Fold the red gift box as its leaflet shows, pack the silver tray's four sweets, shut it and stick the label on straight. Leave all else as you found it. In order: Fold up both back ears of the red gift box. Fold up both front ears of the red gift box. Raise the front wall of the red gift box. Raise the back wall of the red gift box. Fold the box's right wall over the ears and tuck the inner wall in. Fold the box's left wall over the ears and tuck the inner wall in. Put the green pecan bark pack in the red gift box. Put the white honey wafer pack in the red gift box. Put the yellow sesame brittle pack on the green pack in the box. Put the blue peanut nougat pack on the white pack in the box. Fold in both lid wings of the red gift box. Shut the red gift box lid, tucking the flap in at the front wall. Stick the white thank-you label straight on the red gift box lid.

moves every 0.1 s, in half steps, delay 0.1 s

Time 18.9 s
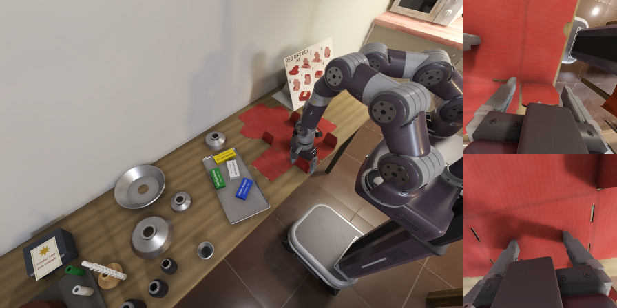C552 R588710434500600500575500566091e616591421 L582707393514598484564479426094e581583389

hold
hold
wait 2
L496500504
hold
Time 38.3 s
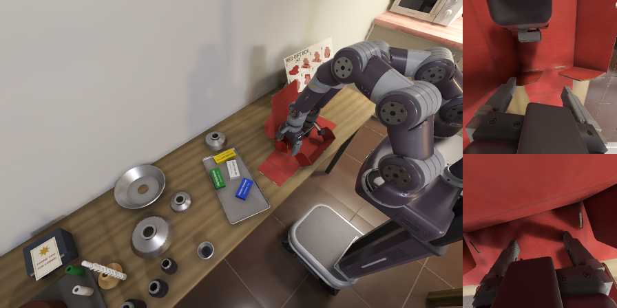C552 R591710437500600501574500567091e618591424 L565691410499600502547502412094e581572384

L512522488
hold
L502518496
hold
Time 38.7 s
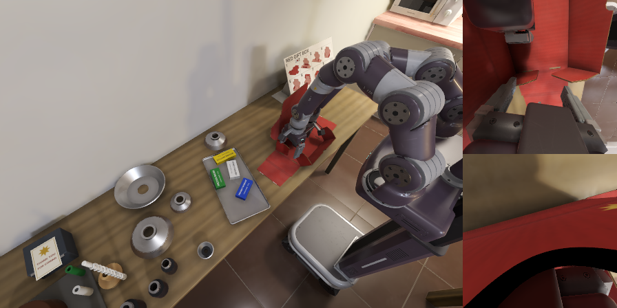C552 R591710437500600501574500567091e618591424 L566692409499600501547502412094e581572384

hold
L504516494492498496500
L508512490492494496500
L504490496494490496500
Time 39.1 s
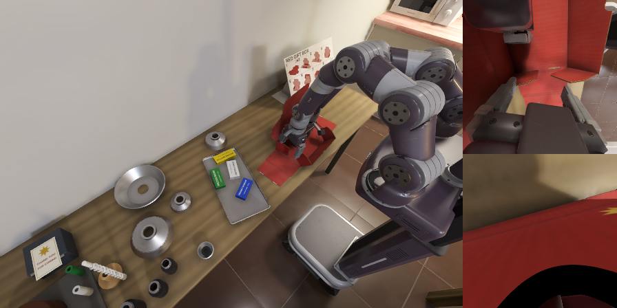C552 R591710437500600501574500567091e618591424 L567692408499600501548501412094e582572384

L500462504494484494500
L506450504494476494500
L518456494494470496500
L532476480492468494500
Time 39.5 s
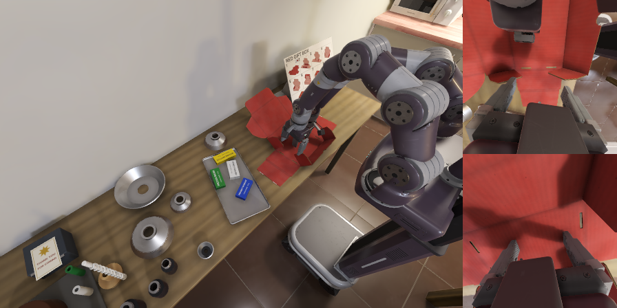C552 R591710437500600500574500567091e618590424 L569684407502600498561497421094e584566381

L542496471492470494500
L544514469492472492500
L540526471494476494500
L524536482496484496500
